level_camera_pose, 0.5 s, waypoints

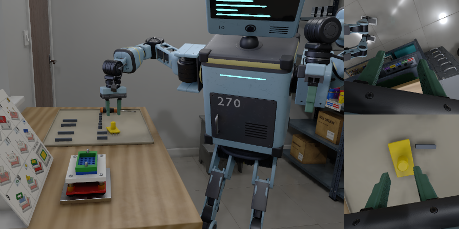R -253 394 1430, 1 100 0, -90 1 -43, 40. L 401 197 884, 0 100 -1, -42 -1 -91, 56. Base. Camera 491, 1 26 96, 100 -5 0
R437599608501600500410501457040 L600549471500600499458499409056 B500500500

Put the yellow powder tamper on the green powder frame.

R436612608501600500409501458040
